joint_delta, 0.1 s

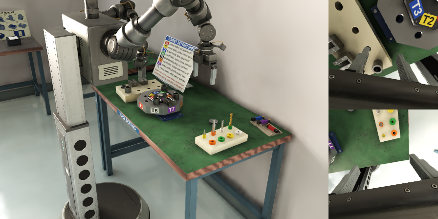R joints -18 137 10 128 -50 25 150, 384 -424 353, 0 0 -100, 0 -100 0, 110. L joints 97 26 -114 128 -69 -9 -38, 399 183 155, 1 -1 -100, -73 -69 0, 60. Torso joints 812. Base. Camera -513 -1501 889, 48 75 -45, 84 -54 0

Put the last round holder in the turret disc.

R500500500500500499500500 L489576475605489443521500 B500500500
